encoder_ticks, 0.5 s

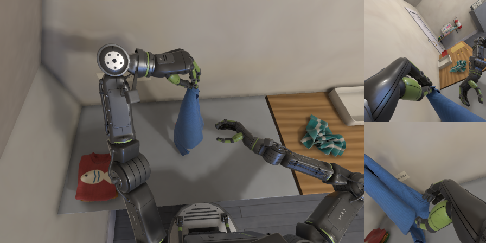R joints 95 57 -87 125 45 -26 130, 476 -31 239, 8 95 -30, 100 -6 5, 45, tips 15 17 124, 21 77 125, 4 77 126, -12 78 122, -28 80 109. L joints 124 14 -46 24 116 -98 -39, 509 94 524, 9 -50 -86, -14 85 -51, 0, tips 15 -39 125, 22 -50 125, 7 -49 126, -13 -47 122, -27 -49 109. Torso joints 262. Base. Camera 181 147 920, 46 -3 -89, -6 -100 0
3127,2701,1053,3469,2555,1756,3524,45,15,17,124,21,77,125,4,77,126,-12,78,122,-28,80,109,3456,2212,1522,2320,3370,931,1602,0,15,-39,125,22,-50,125,7,-49,126,-13,-47,122,-27,-49,109,262,0,0,2048

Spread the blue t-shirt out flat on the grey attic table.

3059,2684,1121,3502,2468,1682,3646,45,15,17,124,21,77,125,4,77,126,-12,78,122,-28,79,109,3456,2213,1522,2320,3370,931,1602,0,20,-74,107,18,-30,116,5,-37,120,-13,-47,122,-27,-49,109,263,0,0,2048
